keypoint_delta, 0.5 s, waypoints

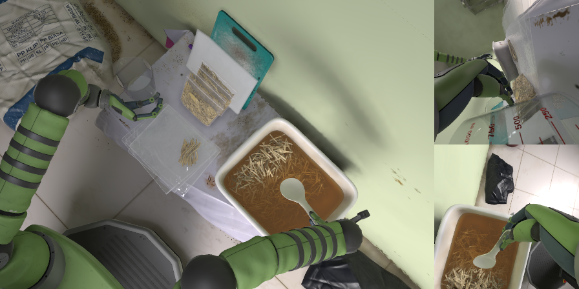R 290 1262 77, -29 78 55, 37 62 -69, 4, tips 15 33 146, 23 51 143, 6 52 144. L -189 1364 475, 87 21 45, -46 1 89, 8, tips 15 -31 146, 23 -55 143, 6 -55 143. Camera 1447, 1 97 23, 100 -1 0

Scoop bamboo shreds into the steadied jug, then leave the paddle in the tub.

R489537521509515483505507487t502515498i498490496m500494498 L500500500504500493496500508t500495500i499504498m500501500
